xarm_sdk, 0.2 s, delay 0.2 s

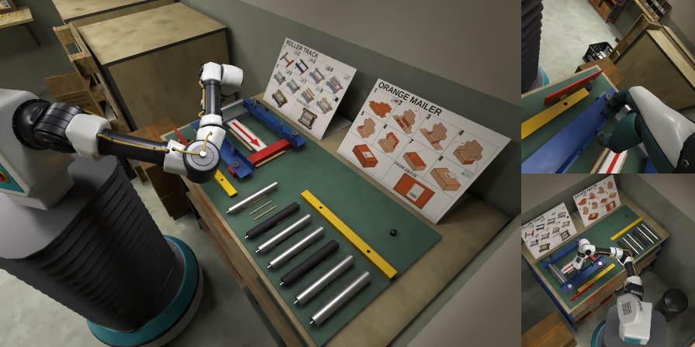R 431 -372 141, -1 0 -100, 34 94 0, 34, tips 15 22 124, 24 72 125, 6 71 125, -10 40 66, -22 39 59. Base. Camera -353 -806 757, 65 22 -73, 25 -96 -6
arm.set_servo_cartesian([431.5, -372.3, 140.9, 179.9, -0.4, 160.1])
arm.set_gripper_position(300)
arm.move_thumb(15.0, 22.4, 124.5)
arm.move_index(24.0, 71.8, 125.1)
arm.move_middle(5.9, 70.9, 125.4)
arm.move_ring(-9.8, 40.1, 65.9)
arm.move_little(-21.6, 39.1, 59.3)
base.move(0.0, 0.0, 0.0)

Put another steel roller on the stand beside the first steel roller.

arm.set_servo_cartesian([430.8, -371.9, 141.3, 179.9, -0.3, 160.0])
arm.move_thumb(15.2, 23.1, 124.8)
arm.move_index(24.0, 71.3, 125.1)
arm.move_middle(6.0, 71.0, 125.3)
arm.move_ring(-9.9, 40.1, 65.8)
arm.move_little(-21.4, 39.5, 59.1)
base.move(-46.3, -53.2, -11.7)
